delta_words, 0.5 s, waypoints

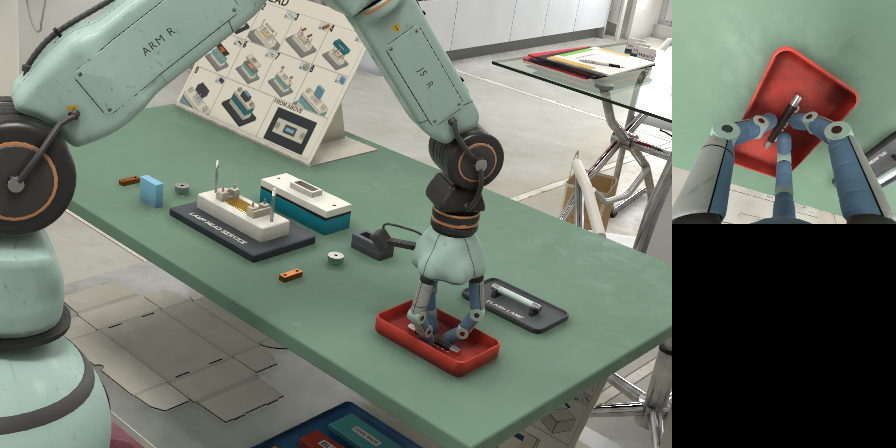R 199 629 1130, 1 100 0, 70 -1 71, 18, tips 0 -18 147, 14 8 147, -14 8 146. Base. Camera 629, 4 40 92, 99 -10 0

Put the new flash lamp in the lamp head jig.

R right 1 up 18 away 1 open 4t500498500i503502500m497502500 B500500500
